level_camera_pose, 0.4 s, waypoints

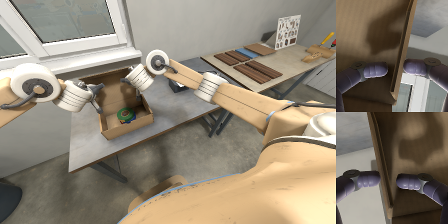R -176 343 491, -38 56 74, -93 -24 -29, 16, tips 0 -21 128, 0 12 126. L -347 342 405, -37 56 74, -79 24 -57, 16, tips 0 21 128, 0 -12 126. Base. Head -27 50. Camera 536, 0 77 64, 100 0 0
R456586373462556574407476471016t500500500i500500500 L413585351463556574421524443016t500500500i500500500 B500500500 E500500

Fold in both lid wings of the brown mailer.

R456587372454555570415495448000t500511497i500492499 L414586350471554579408506462000t500488497i500508499
